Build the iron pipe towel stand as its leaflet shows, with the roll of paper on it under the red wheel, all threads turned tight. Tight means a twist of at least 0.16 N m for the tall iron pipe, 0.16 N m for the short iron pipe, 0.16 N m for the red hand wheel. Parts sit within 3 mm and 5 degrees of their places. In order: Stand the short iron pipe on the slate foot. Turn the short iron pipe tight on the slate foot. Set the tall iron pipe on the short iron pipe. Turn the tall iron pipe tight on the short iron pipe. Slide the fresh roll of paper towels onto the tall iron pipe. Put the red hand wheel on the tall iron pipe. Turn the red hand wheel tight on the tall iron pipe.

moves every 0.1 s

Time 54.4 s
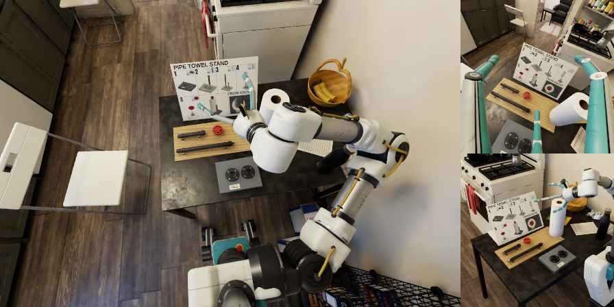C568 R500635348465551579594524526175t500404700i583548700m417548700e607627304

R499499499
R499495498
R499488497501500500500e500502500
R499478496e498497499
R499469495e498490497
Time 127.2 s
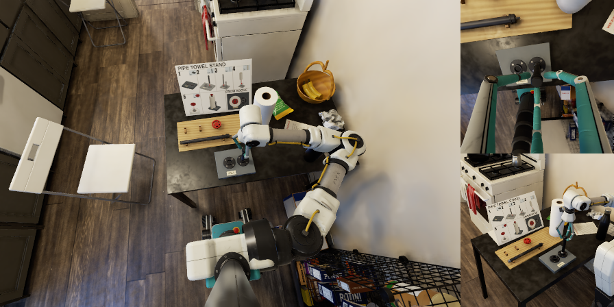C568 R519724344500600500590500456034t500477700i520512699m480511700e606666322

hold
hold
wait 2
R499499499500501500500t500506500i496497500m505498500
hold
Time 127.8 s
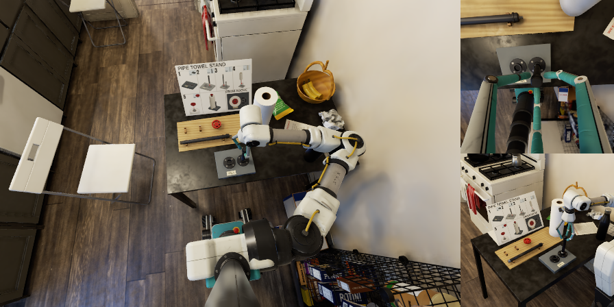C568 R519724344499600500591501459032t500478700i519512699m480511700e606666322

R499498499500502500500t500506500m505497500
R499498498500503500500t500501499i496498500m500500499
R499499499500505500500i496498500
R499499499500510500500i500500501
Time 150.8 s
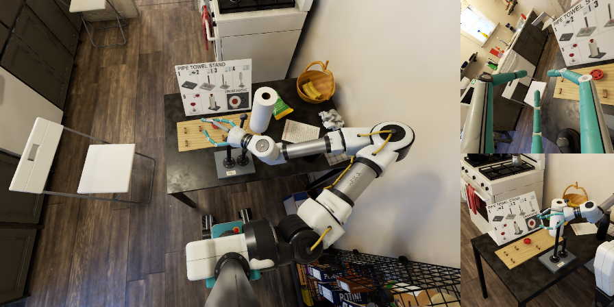C568 R475682358425538554541591494052t500468699i528516700m472516700e616632311

R474456522484502492500
R478459518487503490500
R483460515489504489500e457414475
R487463510491504488500e455419467
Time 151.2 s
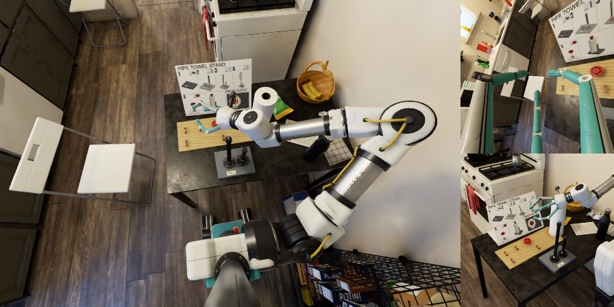C568 R469670364431553549550584479052t500468699i528516700m472516700e603603308

R490465507492505489500e453423458
R494474504494504491500e460440462
R497483502
hold
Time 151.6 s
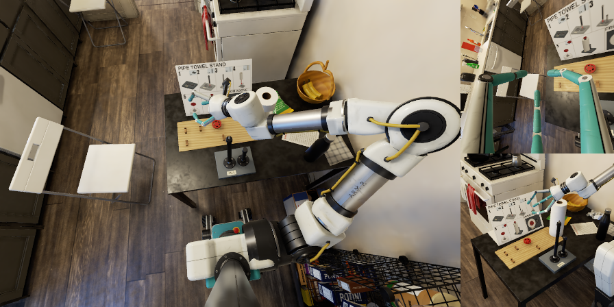C568 R468662366438562547557578472052t500468699i528516700m472516700e590582297

hold
hold
hold
R499494498498501497500e485482486
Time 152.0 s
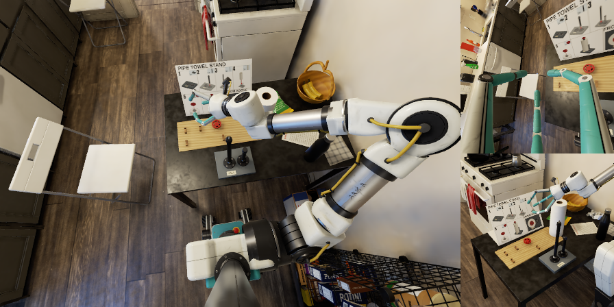C568 R468662366438563547557577472052t500468699i528516700m472516700e589581295

R499488498496502494500e468466470
R499481499496504493500e456457457
R499479498496505493500e462465461
R501482496495505493500
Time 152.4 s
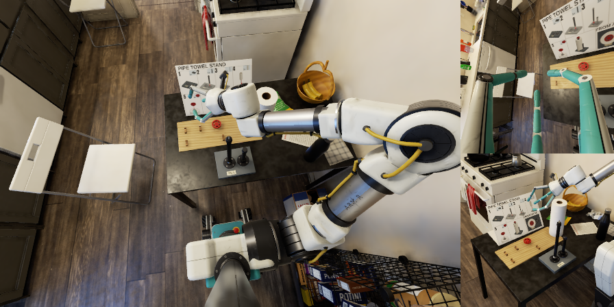C568 R469658367444569547561572466052t500468699i528516700m472516700e578570285

R503484494494505492500
R508486489492506490500
R514483485489508488500e519514515
R523485478486510485500e521518520
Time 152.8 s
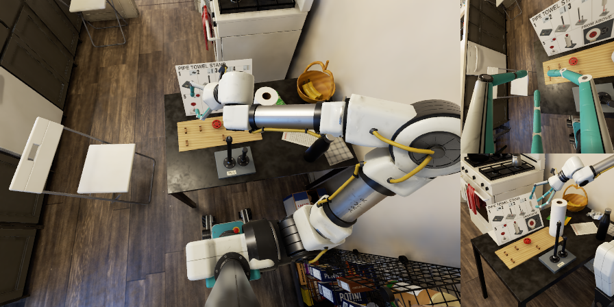C568 R473653364456578543565562456052t500468699i528516700m472516700e579570284

R531490470482512483500e522521525
R538501465480512482500e520524529
R542514463479512482500e519529533
R541530466479510483500e516533537
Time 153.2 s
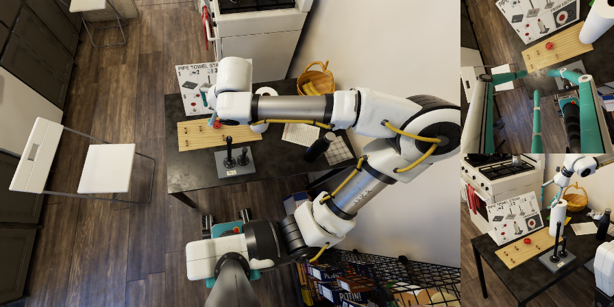C568 R486655352477593529567537436052t500468699i528516700m472516700e586577293

R538545470479509484500e509529534
R531555477481507485500e500523531
R522561482482505487500e491518528
R513558488486503489500e487515526
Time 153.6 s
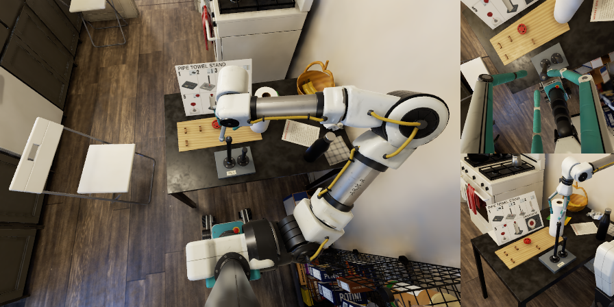C568 R497673343493599510566512426052t500468699i528516700m472516700e587585302

R507549493489501492500e487514524
R503536496493500495500e490511518
R501523498495500497500
R499513498
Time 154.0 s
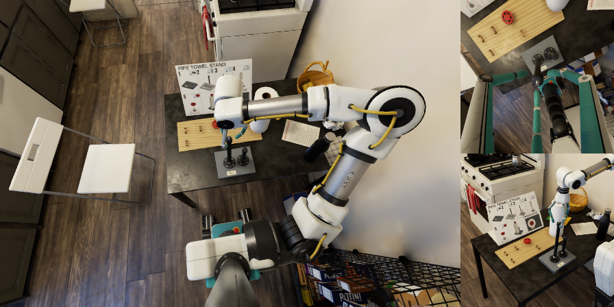C568 R499686341499600501566501425052t500468699i528516700m472516700e582588309

R499506499
hold
hold
hold
hold
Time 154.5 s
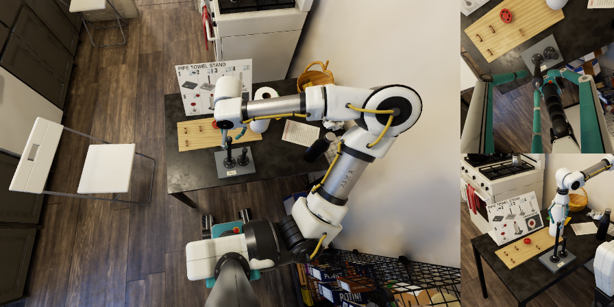C568 R500687341500600500566500425052t500468699i528516700m472516700e582589310

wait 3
Rt500503500i497498500m504498500
R499499498t500505500i496497500m505497500
Rt500505500i496497500m505497500
Rt500505500i496498500m505497500
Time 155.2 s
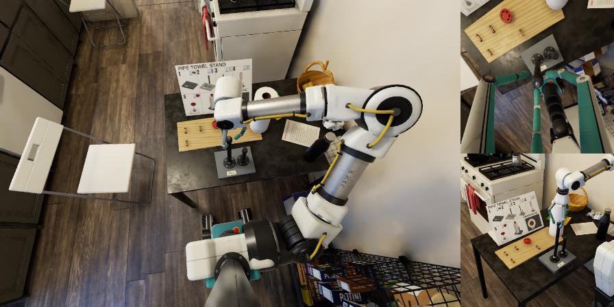C568 R500687341500600500566500425041t500473699i524513700m477513700e582589310

Rt500505500i495498500m505497500
R500499498500501500500t500505500i495498500m505497500
R500499498500504500500t500505500i496497500m505497500
R499499498500510500500t500505500i496497500m505497500
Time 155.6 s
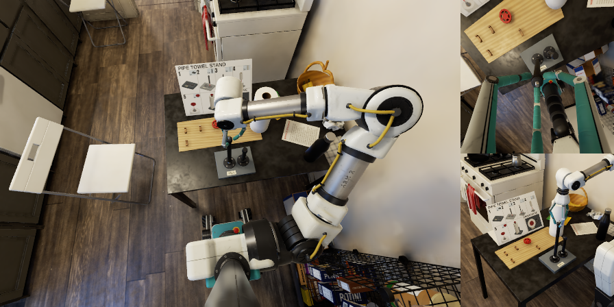C568 R500687341499600500564500423028t500480699i518510699m482510700e582589310

R499499499500527500500t500505500i496497500m505497500e495491493
R499499499500545500500t500505500i496498500m501500499
R499499499500562500500t500502500i498499500m503498499e494490492
R499499499500571500500t500511496i485493495m516489494e498497497
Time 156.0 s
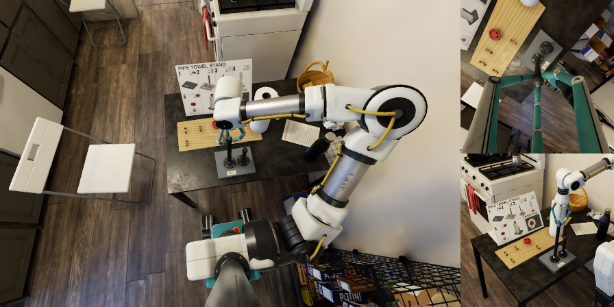C568 R500687341499600500520500402025t500482700i518508700m484510700e580585307

R499499499500575500500t500518493i474488489m526483489e501502501
R499499499500577500500t500519493i473489489e501501500
R499499499500577500500t500520492i470487487m528481487e501501501
R499499498500578500500t500523491i467486485m531479485e502501501
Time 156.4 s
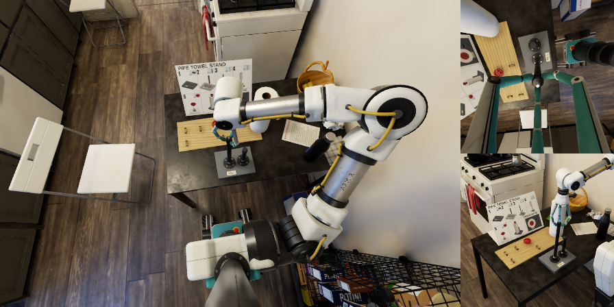C568 R500687341499600500438500421022t500484699i516507699m485510700e580585307

R499499499500577500500t500520492i470488487m528481486e502503503
R499499499500578500500t500518493i472489488m526482488e501501501
R498499499500577500500t500521492i468487486m529480486e500500500
R498499499500578500500t500518493i471489488m526482488e500500500
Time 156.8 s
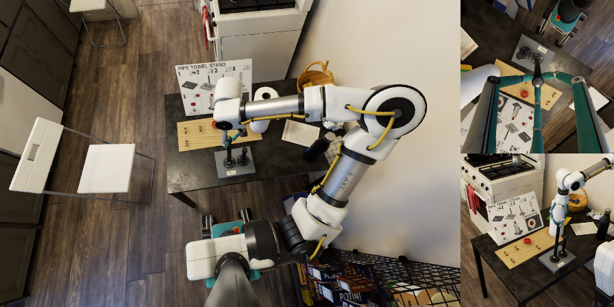C568 R500687341500600501400500497022t500484698i516507699m485510699e580585307

R498499499500577500500t500521492i468488486m529480486e503503502
R499499499500578500500t500524491i465487484m532479484e502502501
R499499500500577500500t500526490i464486483m534478482e502501500
R499499500500578500500e502501500
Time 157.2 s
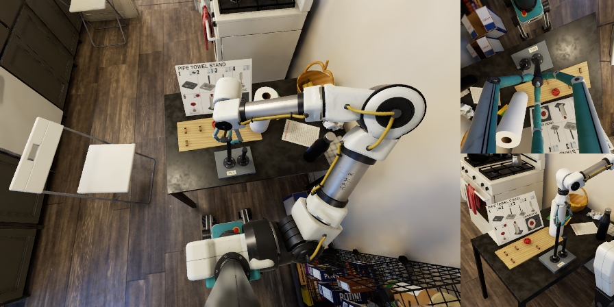C568 R500687341500600500433500574021t500484698i516507699m485509699e579585307

R499498500500577500500t500525490i464486483e502501500
R499498500500578500500e503502501
R499498500500577500500e503501500
R499499500500578500500e504502501
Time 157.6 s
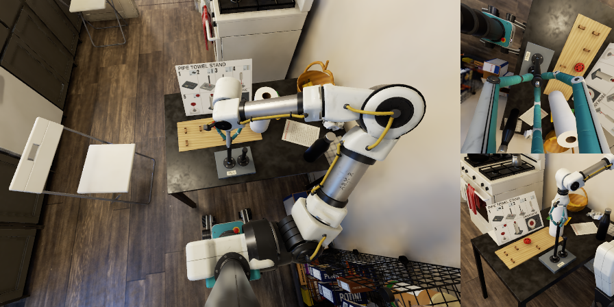C568 R500687341500600500514500599021t500484698i515507699m485509699e579585307

R499499500500578501500e503501500
R500498500500576500500i464487483m534479483e502499498
R500498500500568500500
R500498499500556500500
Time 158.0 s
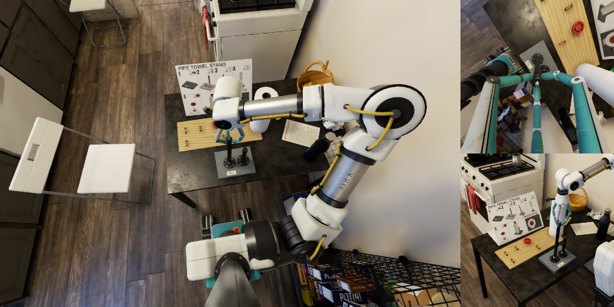C568 R500687341500600499582500557021t500484698i515508699m484508699e579584306

R500498499501536500500
R500498499501519500500
hold
hold
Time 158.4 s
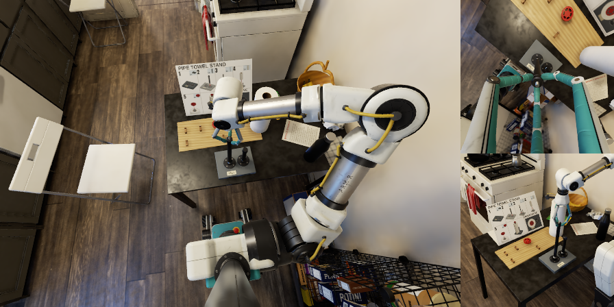C568 R500687341500600500593500536021t500484698i515508699m484508699e577582304

hold
hold
R500498499500498500500t500513496i481493493m519490493
R500498499500495500500t500501500i500500501m500500501
R500498499500483500500t500499500i501500500m499500500
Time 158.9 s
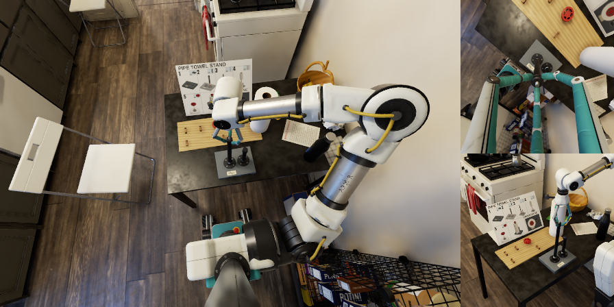C568 R500687341500600500593500538024t500482699i516509700m483509700e577582304

R500499499500468500500t500499500i501501500m499501500
R500499499500449500500t500499499i501501499m499501499e515521516
R499500499500435500500t500498499i502501499m499502499
R499499499500427500500i502501500m498502500e517527519
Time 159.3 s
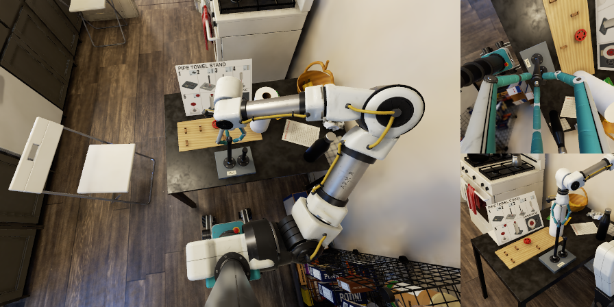C568 R500687341500600500558500582029t500479698i517510699m481510699e581587308

R499499498500424500500t500499500i502501500
R499499498500423500500m498501500e515528518
R499499498500423500500i501501500
R499499499500423500500t500499501i501501501e511527516
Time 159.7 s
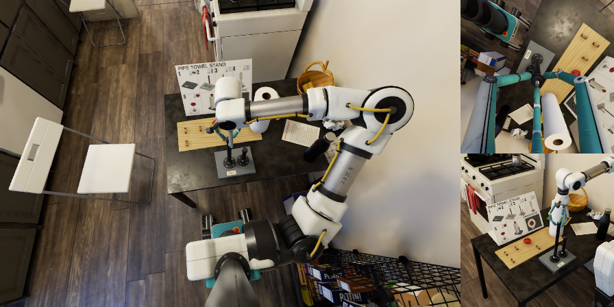C568 R500687341500600500475500597032t500478698i519511699m479511699e585596314

R499499499500423500500i501501501
R499499499500422500500t500499501e509525513
R499500498500422500500t500499500i501500500
R499499498500422500500t500499500e507523511
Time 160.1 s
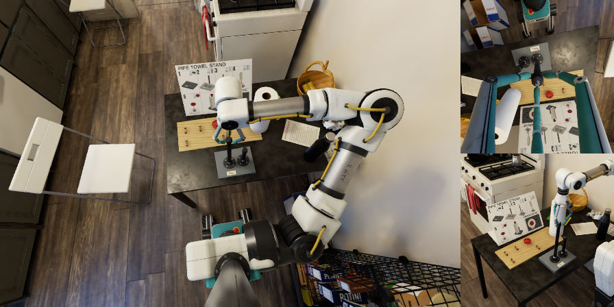C568 R500687341500600500410500543034t500477699i520512700m479511699e588604319

R499499498500423500500m501500500
R499499499501423500500e504521510
R498499499501423500500
R499499499501422500500e504521509
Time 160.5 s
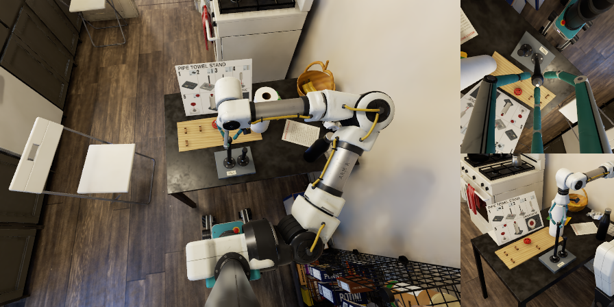C568 R499687341499600500409500458034t500476699i521512700m480511699e589611323

R499499499500422499500
R499500499500422499500e504520508
R499499499500423500500
R499499499500423500500e502519507
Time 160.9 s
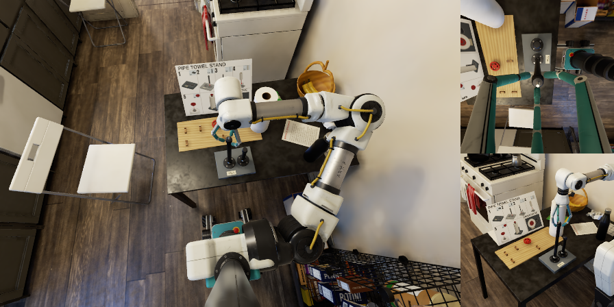C568 R500687341500600500474500404034t500476699i521512700m480511699e590618326

R499499498500423500500
R499499499501422500500e501520507
R499499499501424500500
R499499499501432500500e502515504
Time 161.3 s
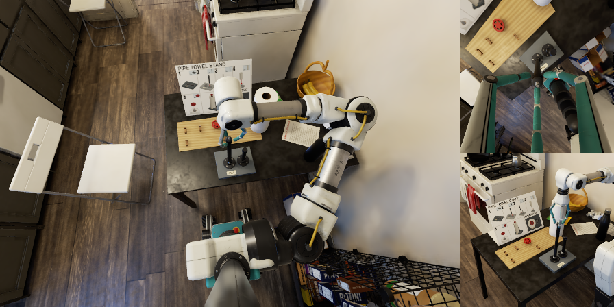C568 R499687341500600500557500418034t500476699i521512700m480511699e589624328

R499499498500444500500
R499499499500464500500
R499499499500481500500
R499499499
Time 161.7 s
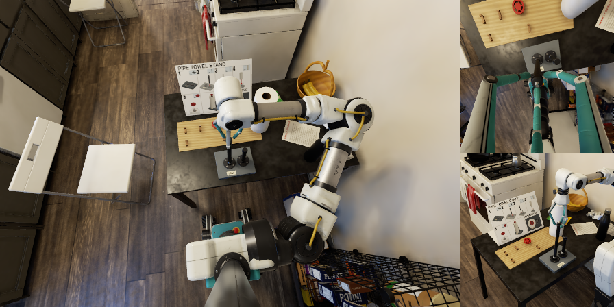C568 R500687341500600500585500447034t500476699i521512700m480511699e589627329

hold
hold
Rt500502500i497499500m502499500
R499499498500501500500t500504500i495498500m504498500
R499499498500502500500t500504500i495498500m504498500
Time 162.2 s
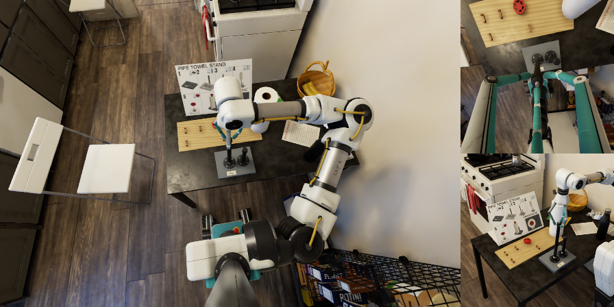C568 R500687341500600500585500447030t500479699i518511700m482510699e589627329

R499499498500503500500t500504500i496497500m504498500
R499499499500506500500t500504500i495497500m501500500
R499499499500511500500t500501500i500499500
R499499499500527500500t500509497i487493495m513492495
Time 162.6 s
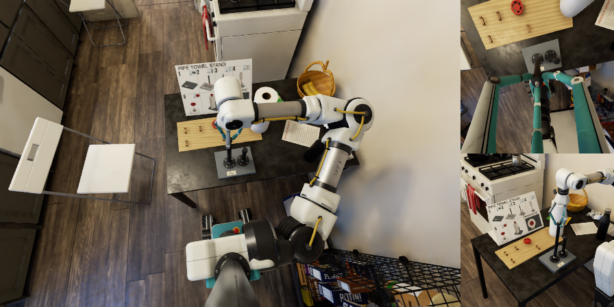C568 R499687341499600500582500442025t500481700i516509700m483511700e589627329

R499499499500544500500t500517493i477487489m524485490e504490495
R499499499500560500500t500518493i474487489m525484489
R499499499500568500500m524484490
R499499498500573500500t500517494i474488489m524483489e501484493
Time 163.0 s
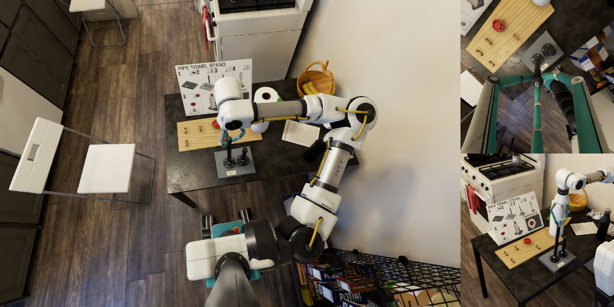C568 R500687341499600500537500407022t500483698i515508699m485510699e590624328

R499498499500575500500t500518494i473487489m525483489
R499499499500575500500e502481491
R498499499500575500500t500519493i472487488m526482488
R498498499500575500500i471487487e500481491
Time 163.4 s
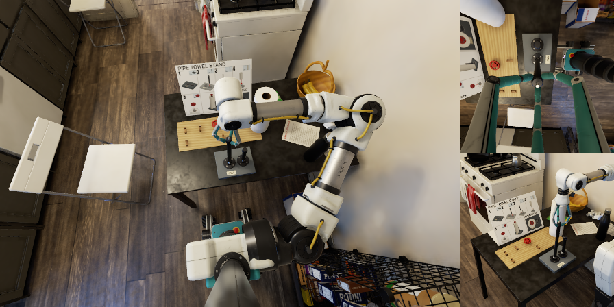C568 R500687341499600500456500410022t500484698i515508699m485510699e590617325

R498498499500575500500t500522492i468485485m530480485
R498498499500575500500t500524490i464483483m533478483e500480490
R499499499500575500500
R499499499500575500500m532478484e499481490
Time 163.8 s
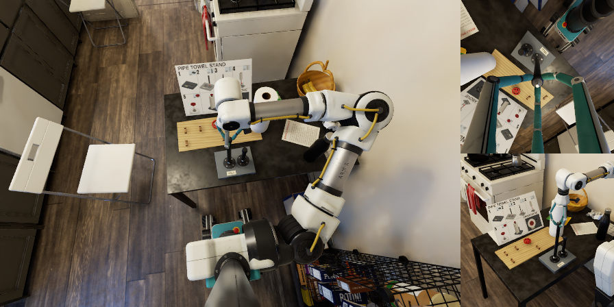C568 R499687341500600500404500473021t500483698i515508699m485510699e589611323

R499498500500575500500i465483483
R499498500500575500500e498479488
R499498500500575500500
R499498500500576500500e496477486
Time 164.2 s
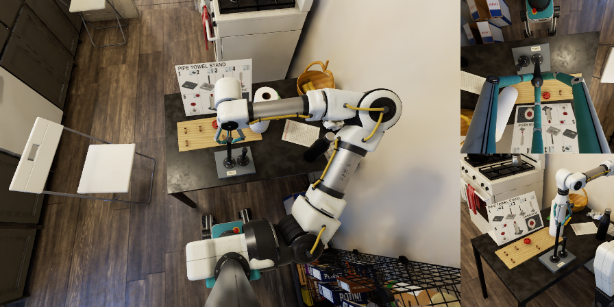C568 R499687341500600500416500554021t500483698i515508699m485509699e588604319

R499498500500576500500
R499498500500575500500e494476485
R499498499500575500500
R500498499500575500500t500525491i465485484e491475484
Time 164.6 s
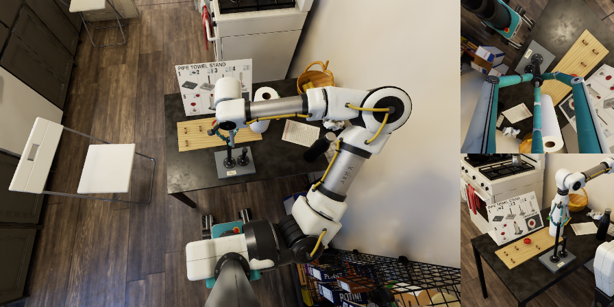C568 R499687341500600500486500599021t500483698i514508699m485509699e585596315

R500498499500575500500
R500498499500575500500e488474482
R500498499500574500500
R500498499500566500500
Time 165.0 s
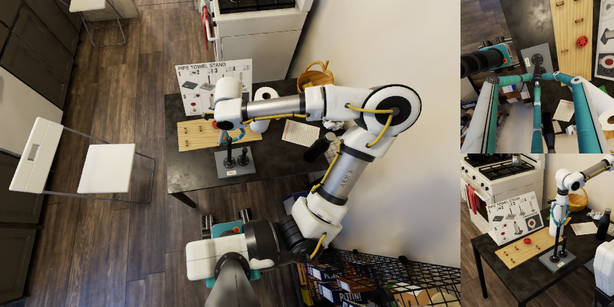C568 R500688341500600500564500576021t500483698i514508699m485509699e581588309

R499498499500554500500e487480484
R499498499500535500500
hold
hold
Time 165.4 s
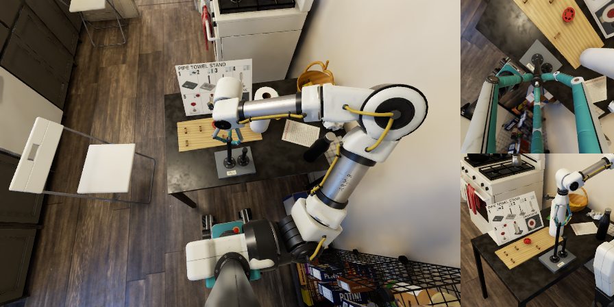C568 R500688341500600500593500537021t500483698i514509699m485509699e578583305

hold
hold
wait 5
R500497498500499500500t500512496i482491493m517489493
R500497498500496500500t500499500i500500501m500500501
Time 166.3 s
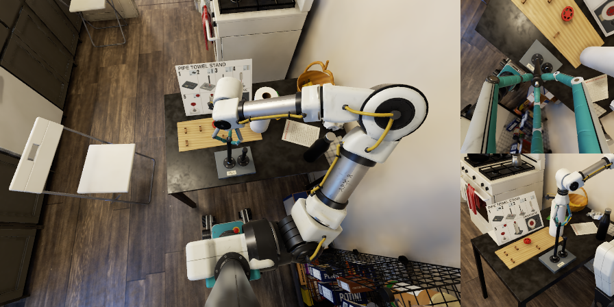C568 R500688341500600500593500536022t500483698i514509699m484509699e577582305

R499498498500484500500i501501500m499500500
R499498498500469500500t500499500i501501500m499501500
R499499498500450500500t500499500i501501499m499501499e515521516
R500499499500436500500t500498500m499501500
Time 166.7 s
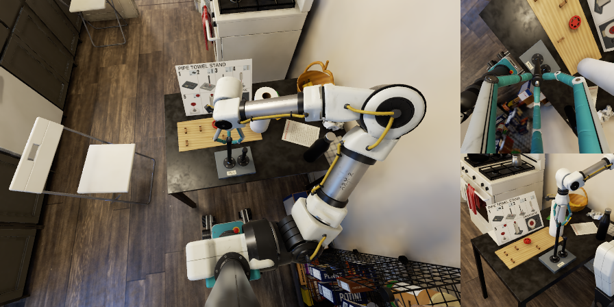C568 R500687341500600500579500561027t500481698i516511700m482510699e580586308

R500499499501427500500i501500500m499501500e517528519
R499499499501424500500i501500500
R499499499500423500500i502501500m499501500e513528517
R499499499500423500500t500499500i503501500m499501500
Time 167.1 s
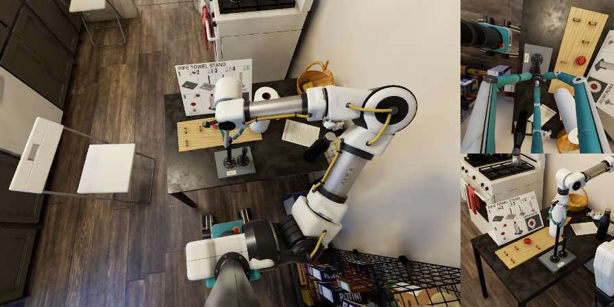C568 R500687341500600500508500600029t500479698i518511699m481510699e585595314

R499499499500422500500t500498501m499501500e510527515
R499499499500422500500m499501500
R499499498500422500500e509524513
R499500498500423500500t500499500
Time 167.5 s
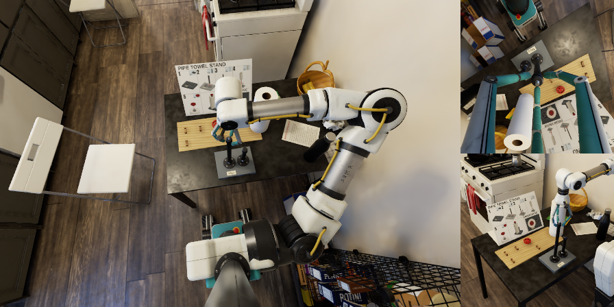C568 R500687341500600500428500570033t500477699i520512699m480512699e588603318

R499499499501423500500
R499500499501423500500e505523511
R499499499501422499500
R499499499500422499500
